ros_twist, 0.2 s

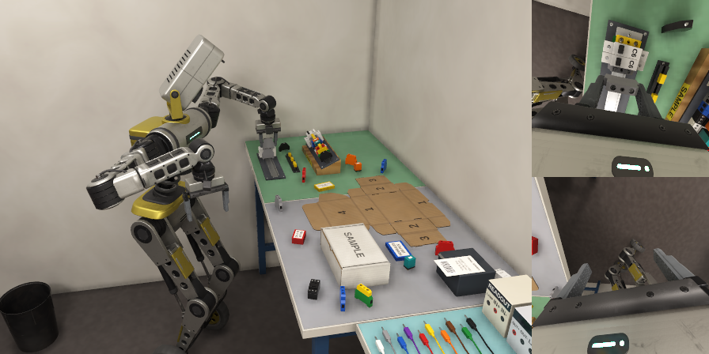R 311 -301 175, 0 0 -100, -67 -74 0, 110. L 218 473 95, -8 16 -98, 87 50 2, 55. Base. Camera 951 -1392 896, -34 83 -44, 93 36 -4

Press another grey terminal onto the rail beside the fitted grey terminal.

right_twist: {linear: {x: 0.000, y: 0.000, z: 0.000}, angular: {x: 0.00, y: 0.00, z: 0.00}}
right_gripper: {position: 0.110}
left_twist: {linear: {x: 0.002, y: -0.002, z: -0.012}, angular: {x: 0.00, y: 0.00, z: 0.00}}
left_gripper: {position: 0.045}
cmd_vel: {linear: {x: 0.000, y: 0.000}, angular: {z: 0.00}}
